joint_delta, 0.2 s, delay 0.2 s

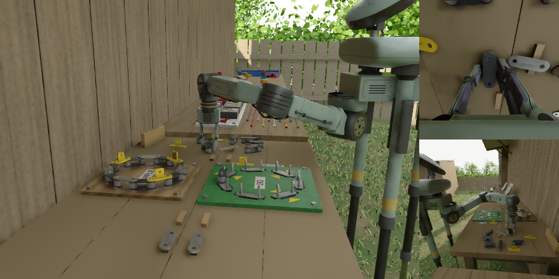R joints -39 107 85 100 72 93 34, 712 -110 25, 0 0 -100, -99 11 0, 34. Torso joints 576. Base. Camera 705 1310 412, 0 -97 -25, -100 0 0

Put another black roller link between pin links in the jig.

R500500500500500500500481 B500500500
